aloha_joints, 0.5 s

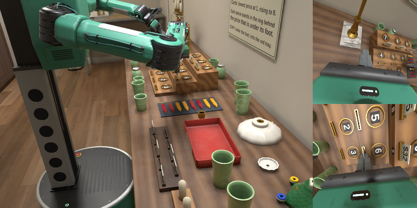R joints 76 27 -86 103 79 -81 -14, 541 -22 866, 0 17 -99, 100 -1 0, 1. L joints 84 83 -95 125 -122 41 -123, 562 356 945, 66 -26 -70, -8 -96 27, 0. Torso joints 601. Base. Camera 304 -1229 1313, 9 89 -46, 99 -14 -6
[1.459, 1.442, -1.655, 2.188, -2.123, 0.711, -2.140, 0.00, 1.324, 0.464, -1.495, 1.792, 1.387, -1.419, -0.247, 0.01, 0.601, 0.000, 0.000, 0.000]

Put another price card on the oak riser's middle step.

[1.459, 1.442, -1.656, 2.187, -2.122, 0.711, -2.141, 0.00, 1.323, 0.469, -1.495, 1.797, 1.386, -1.418, -0.247, 0.00, 0.601, 0.000, 0.000, 0.000]
